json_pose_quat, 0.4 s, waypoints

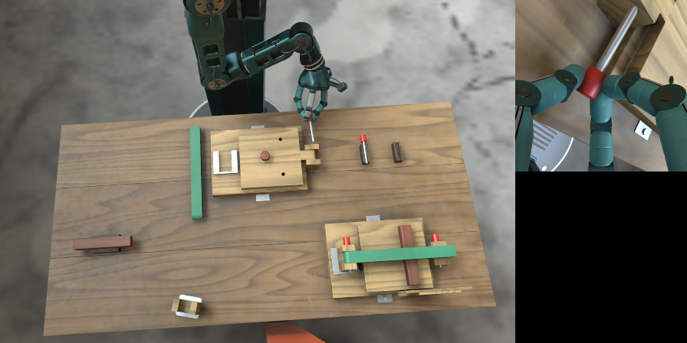R 160 263 53, 69 -10 -71, 25 -90 37, 8, tips 0 -24 157, 8 4 151, -4 3 148. Base. Camera 715 166 1221, -30 -3 -95, -8 100 -1
{"arm": {"position": [0.160, 0.263, 0.053], "rotation": [0.129, 0.906, 0.188, 0.356], "gripper": 0.008, "thumb": [0.000, -0.024, 0.157], "index": [0.008, 0.004, 0.151], "middle": [-0.004, 0.003, 0.148]}, "base": [0.000, 0.000, 0.000]}

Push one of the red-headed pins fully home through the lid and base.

{"arm": {"position": [0.166, 0.263, 0.047], "gripper": 0.000, "thumb": [0.000, 0.003, 0.146], "index": [0.000, 0.000, 0.147], "middle": [0.011, -0.007, 0.137]}}
